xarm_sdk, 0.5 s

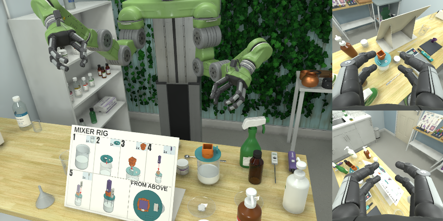R 764 -151 518, 57 59 -57, 71 -70 0, 35, tips 18 -26 147, 18 25 147, -18 26 147, -18 -26 147. L 568 294 298, 63 -52 -58, -64 -77 0, 52, tips 18 34 147, 18 -34 146, -18 -34 147, -18 34 147. Base. Camera 1510 325 769, -85 -22 -47, -21 97 -7
right.set_servo_cartesian([763.7, -150.7, 518.0, -179.5, -55.0, 45.0])
right.set_gripper_position(239)
right.move_thumb(18.4, -25.9, 146.8)
right.move_index(18.4, 25.5, 146.6)
right.move_middle(-18.4, 25.5, 146.6)
right.move_ring(-18.4, -25.5, 146.6)
left.set_servo_cartesian([568.3, 293.6, 298.1, 179.7, -54.9, -39.5])
left.set_gripper_position(349)
left.move_thumb(18.2, 34.0, 146.5)
left.move_index(18.4, -33.8, 146.5)
left.move_middle(-18.4, -34.0, 147.0)
left.move_ring(-18.4, 34.0, 147.0)
base.move(0.0, 0.0, 0.0)

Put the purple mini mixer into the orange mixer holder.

right.set_servo_cartesian([763.8, -149.6, 518.1, -179.6, -55.0, 45.0])
right.set_gripper_position(236)
right.move_index(18.4, 25.3, 146.9)
right.move_middle(-18.4, 25.3, 146.9)
right.move_ring(-18.4, -25.3, 146.9)
left.set_servo_cartesian([568.4, 294.4, 297.7, 179.6, -54.9, -39.4])
left.move_thumb(18.2, 33.9, 146.5)
left.move_index(18.4, -34.2, 147.0)
left.move_middle(-18.4, -34.9, 147.3)
left.move_ring(-18.4, 34.0, 146.9)
base.move(-29.1, 128.2, -6.6)
